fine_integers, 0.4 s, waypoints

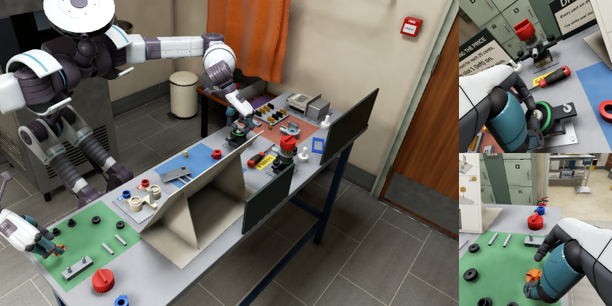R 550 -584 39, 17 50 -85, 94 -33 0, 28, tips 21 25 153, 22 91 155, 8 54 93. L 759 194 71, 1 0 -100, -100 -3 -1, 6, tips 22 -39 132, 27 -75 135, 9 -56 79. Base. Camera 1272 -976 915, -34 72 -60, 88 47 6
54951,-58414,3931,-22369,-15873,-6405,2785,2116,2458,15345,2199,9130,15505,827,5436,9280,75871,19422,7051,-22569,21832,-133,625,2247,-3870,13204,2662,-7471,13501,878,-5599,7894,0,0,0

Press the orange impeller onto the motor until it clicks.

54971,-58358,2205,-22374,-15861,-6440,1945,2116,3059,15345,2201,8506,15505,820,5435,9337,75862,19455,11287,-22567,21830,-133,1789,2347,-3066,13339,2558,-8432,13520,878,-5534,8654,-1,6,0
